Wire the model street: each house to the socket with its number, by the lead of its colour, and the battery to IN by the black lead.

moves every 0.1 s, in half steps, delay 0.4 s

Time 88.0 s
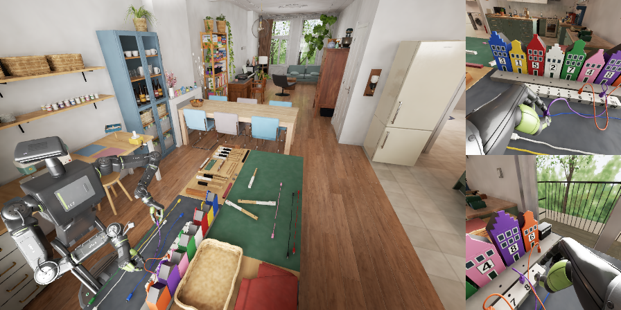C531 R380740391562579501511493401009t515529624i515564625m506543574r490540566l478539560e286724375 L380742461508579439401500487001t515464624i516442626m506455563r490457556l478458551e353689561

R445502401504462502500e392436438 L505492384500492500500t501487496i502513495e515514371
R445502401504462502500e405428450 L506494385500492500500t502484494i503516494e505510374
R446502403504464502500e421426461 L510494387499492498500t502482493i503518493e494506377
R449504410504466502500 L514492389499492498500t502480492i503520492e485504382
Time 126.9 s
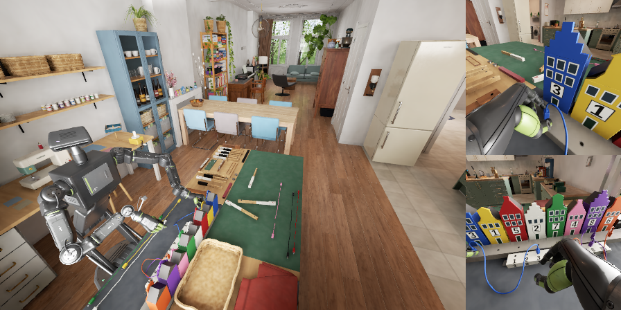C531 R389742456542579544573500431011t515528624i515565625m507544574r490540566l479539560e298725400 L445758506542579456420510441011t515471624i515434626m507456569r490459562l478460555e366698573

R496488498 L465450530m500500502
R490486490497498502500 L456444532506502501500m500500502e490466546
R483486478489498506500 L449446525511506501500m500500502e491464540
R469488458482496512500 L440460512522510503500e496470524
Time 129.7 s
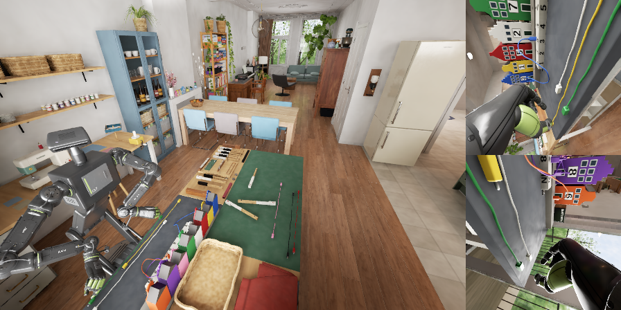C531 R327757369475562425595500468011t515528624i515565625m507544574r490540566l479539560e261695369 L368755490524561575405500531011t515471624i515434626m507457574r490459566l479461559e367682516

hold
hold
hold
hold
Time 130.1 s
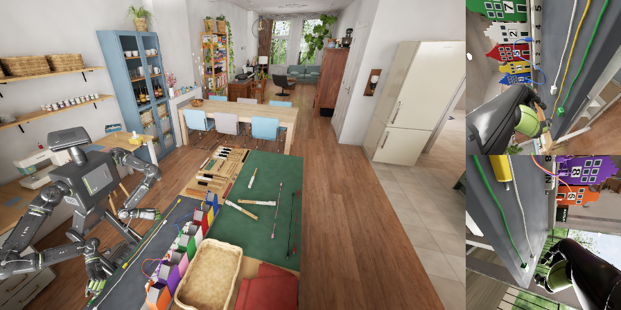C531 R327760369475562425595500468011t515528624i515565625m507544574r490540566l479539560e261697369 L367758490525561575405500532011t515471624i515434626m507457574r490459566l479461559e366685516

hold
R501496504 L498500504
R502496506
hold
L500498503
hold
R497500502 L500500503
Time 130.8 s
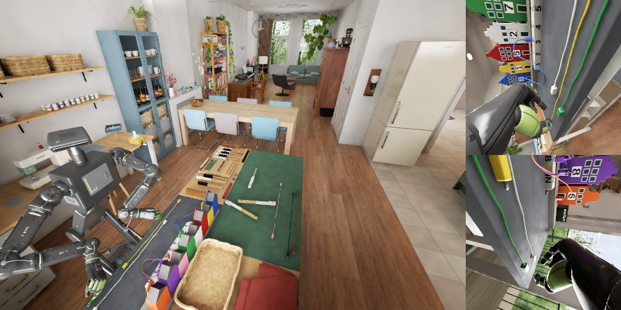C531 R327760369475562425595500468011t515528624i515565625m507544574r490540566l479539560e261697369 L367758490525561575405500532011t515471624i515434626m507457574r490459566l479461559e366685516

R497506502 L501506504
R495516504500498500500 L502516506e500522510
R495526507 L503528508500498500500e498536514
R493534508500498500500 L503534510e496536511
R497530505 L501532507e495534509
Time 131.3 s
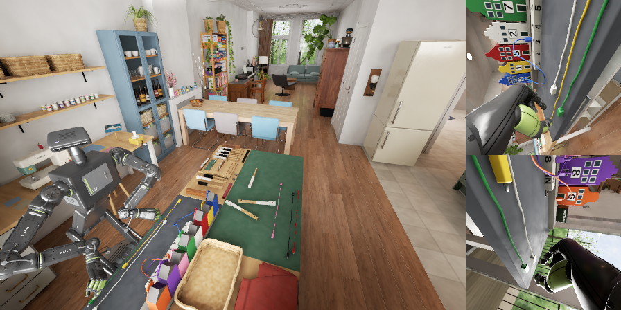C531 R327760369475562425595500468011t515528624i515565625m507544574r490540566l479539560e262697369 L368758490525561575405500532011t515471624i515434626m507457574r490459566l479461559e366685516

R497524502500498500500 L500526503e494528505
R497516502 L500516503e495518504
R498508501 L500508503
R500502503 L498504501
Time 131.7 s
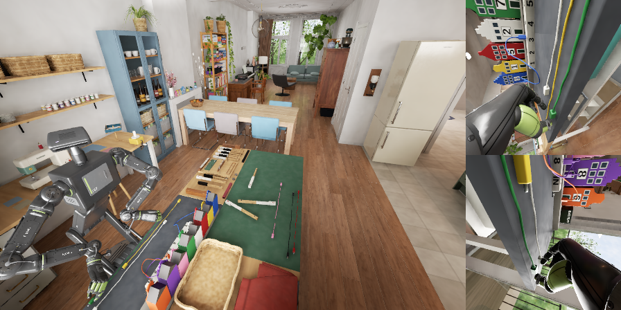C531 R326766370476562425595500469011t515528624i515565625m507544574r490540566l479539560e262699370 L369765492524561575405500531011t515471624i515434626m507457574r490459566l479461559e366691518

hold
L498502501498500501500
Li500500499
hold
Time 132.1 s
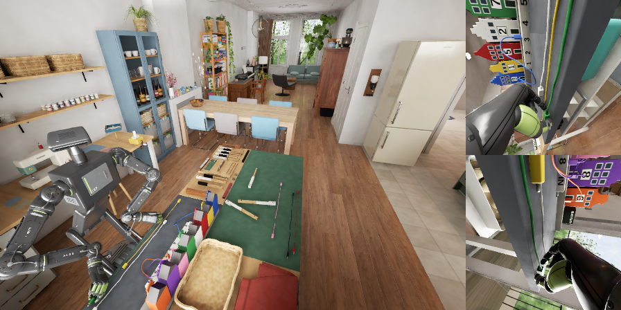C531 R326769370477562425595500470011t515528624i515565625m507544574r490540566l479539560e262701371 L369768492524561575405500531010t515471624i515435626m507457574r490459566l479461559e365696519

hold
hold
hold
Rt500505500i500496500 Lt500496500i501509500
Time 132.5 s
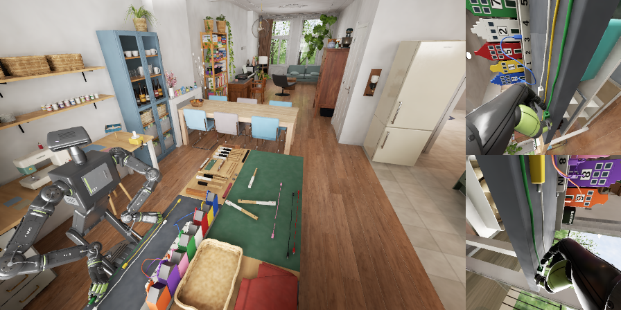C531 R326769370477562425595499470011t515528624i515565625m507544574r490540566l479539560e262701371 L369768492525561575405501531011t515471624i515435625m507457574r490459566l479461559e365696519

Li501509501
Rt500505500i500495500 Lt500496500i501505500
Rt501505500i501494500 Lt500496500i501506499
Rt501500500i501494500
Rt501506498i501493498 Lt501492497i502514496m500500499r500500499l500500499
Rt502516495i503483494m500500497r500501498l500500498 Lt502483494i504523492m500500497r500500497l500500498
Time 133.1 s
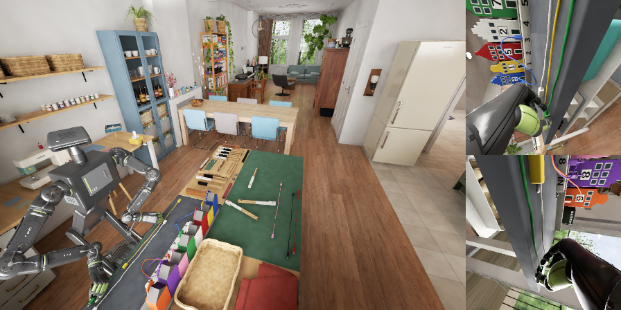C531 R326769370477562425595499470007t515531625i515564626m507544574r490540566l479539560e263701371 L369768491525561575405501531006t515468624i515437627m507457574r490459566l479461559e365696519

Rt503526490i505475489r500500497 Lt503475489i506529487l501500497
Rt503528489i504476489m500500497l501500497 Lt502478491m500500497r500500497
Rt503528489i504479490m500500497r500500497 Lt502478491m500500497r500500497l501499497
Rm500500497r500500497l501501497 Lm500500497r500500497
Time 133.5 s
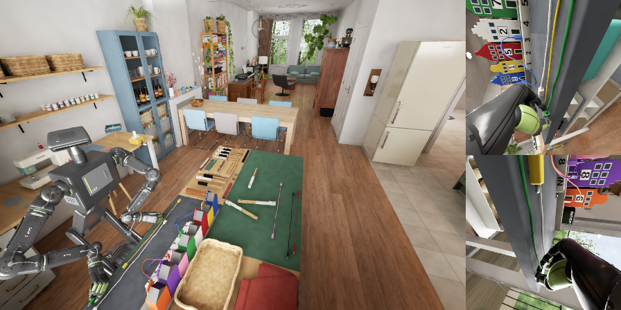C531 R326769370477562425595499470006t515532625i515561626m507544574r490540566l479539560e263701371 L369768492525561575405501531001t515465624i516441626m507457574r490459566l479461559e365696519

Rm500500497r500500497 Lm500500497r500500497l500500498
Rm500500497r500500497l500500498 Lm500500497r500500497l500500498
Rm500500497l500500498
Rt505526489m500500497r499501497l500500498 Lm500500497r500499497l500499498
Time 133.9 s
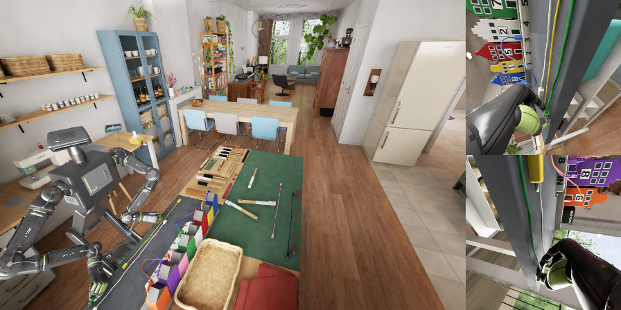C531 R326769370477562425595499470001t514534624i517556624m507544570r490540562l479539556e262701371 L369768492525561575405501531000t515464623i516442626m507456570r490459562l479461555e365696519

R501498504 L497498502
R501490507m500501498l500501499 L494490499
R504474515 L495474494m500499498r499499499l500499499e503476488
R508456519500502497500t504522491i503481491m500501498r500501499l500501499 L494456487497500500500t502485494i504520492e505456481
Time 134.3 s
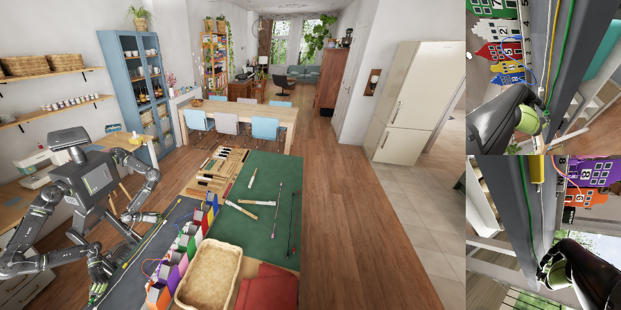C531 R326769370477562425595499470001t514534624i517556624m507544566r491540559l479540553e262701371 L369768492525561575405501531000t515464623i516442626m507456566r490460559l479460553e365696519

R515446526504506492500t503514495i501488495l500501499 L495448484490498500500t501492498i502512496m500499498r500499499l500499499e508454491
R526446530512510486500t503511497i501491497r500502499 L500448484482496504500r500499499
R540454532518516478500 L508458488472494504500
R551464529522522470500 L514470492465492504500t503490497i500510497
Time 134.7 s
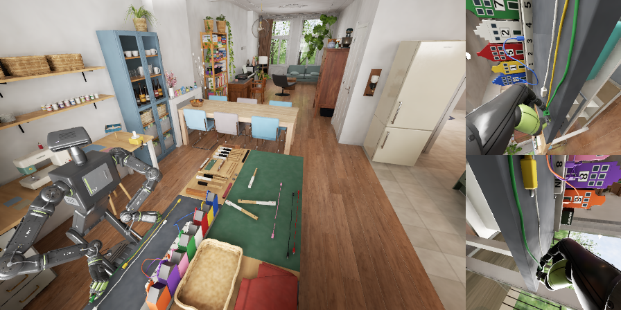C531 R327766372477562425595500470001t514535624i517557624m507545563r490541557l478541552e263700371 L368764490524562575405500531000t515464623i516442625m507455564r490458557l478459551e365694518

R555472528525526465500 L515478496460490504500
R558478528526526462500e536512510 L516482498455490505500i502509497
R558478528526528462500 L517484499454490506500t502491497
R558478528527528460500 L517486499455490505500i501509497
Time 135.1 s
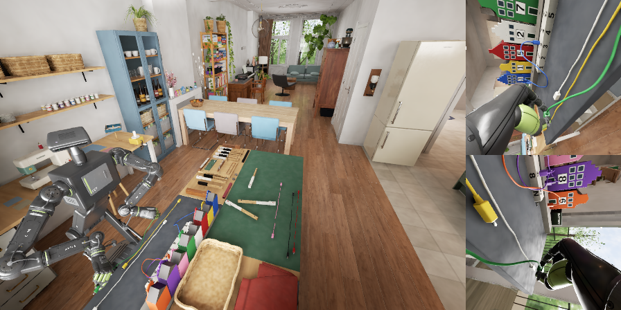C531 R334756378479572434592491461002t515535624i516558625m507545562r490543556l478542551e266700371 L369755486521573565404503528002t514467624i516443625m507455562r490457556l478458550e368685520

R556480529527526460500 L517488499455490505500t501492498e511496565
R556480529527526460500 L517488499454490506500t501491497e508496568
R555480528527528460500 L517486499454490506500t501490497i502510496
R555482528527528460500 L516488500455490505500
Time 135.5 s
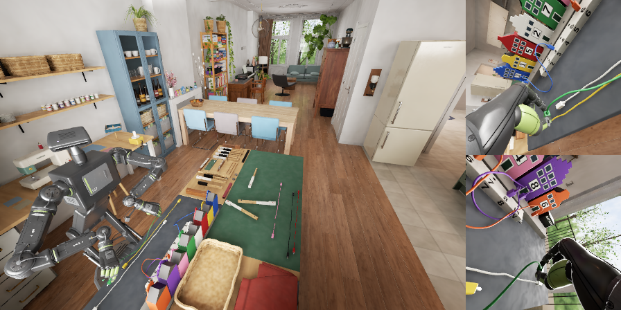C531 R347752384489588454577478440002t516535624i516558625m507545562r490543556l478542551e273703373 L373753485514591539402507519002t516466624i517443626m507455562r490457556l478458550e372683533

R556482529527526460500t502512496i502488496 L516488500455490505500e493526575
R556484529527526460500t501511496i501490496 L517488499454490506500t501489497i502511496e488526576
R556484529527526460500 L517490499454490506500e486522572
R555484528527528460500 L516490500455490505500e484520566
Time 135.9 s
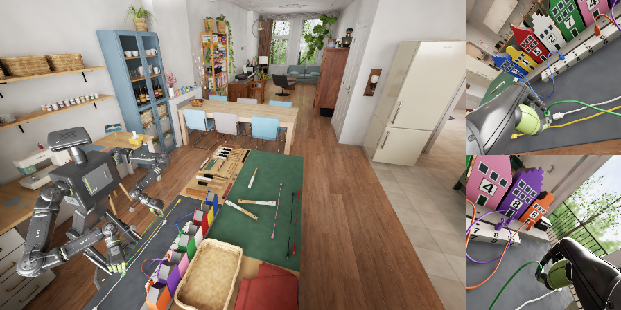C531 R360749391509596475555474420002t516535624i516558625m507545562r490543556l478542551e280708377 L377751483509599507401509508002t516466624i516443625m507455562r490457556l478458550e374683548

R555484528529528462500i502490497 L516492500455490505500e480522562
R556486529527526463500 L516492498455490505500e479522557
R560490524522522467500 L514492499460492504500e479522547
R564496516519518472500t501510497 L510494500467494503500e481518538
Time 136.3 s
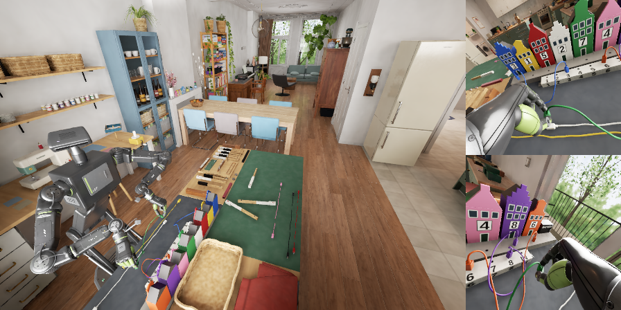C531 R374745398533594491530481407002t515535624i516558624m507545562r490543556l478542551e286714382 L380749481506596474400506498002t516466624i517443625m507455562r490457556l478458550e372687564

R561506506514514479500 L507496499477494503500
R553522499507508487500t501512496i501488495 L504496499487496500500
R536536497503504495500t502514495i502485494e521504519 L500498500494498499500
R518540496t502517494i503483493 L497498500497500500500
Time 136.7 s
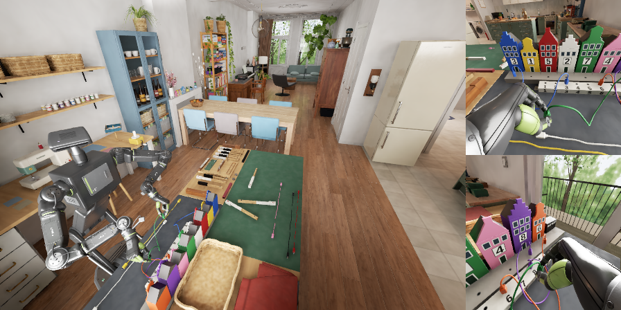C531 R388743404555583501509495401002t515535624i517558625m507545562r490543556l478542551e293720390 L384747479507584446400502491002t516466624i517443625m507455562r490457556l478458550e367692576

R505534496t503520493i504481492
R499524498t502512496i502488495
R498514501t502510497i499490496 L498498501
Ri498489496
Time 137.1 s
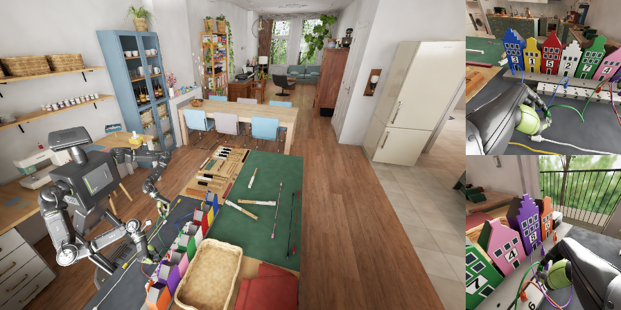C531 R398749404561579502503500400001t515535624i516557625m507545562r490543556l478542551e299722396 L385747479507579439401500488002t516466624i517443625m507455562r490457556l478458550e365694579

Ri500489496
hold
hold
hold
